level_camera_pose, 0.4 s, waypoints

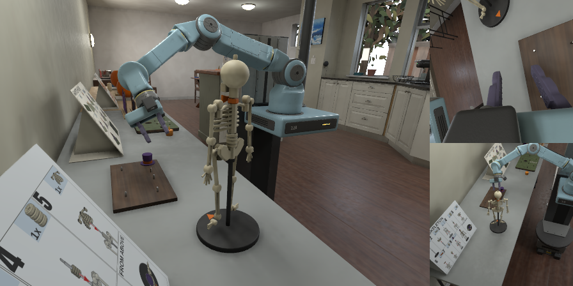R -143 185 675, 52 74 -43, -85 40 -34, 45. Camera 363, 1 31 95, 100 -2 0
R464546419552574457415540466045

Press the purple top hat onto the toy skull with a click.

R455558439525594479403524490045
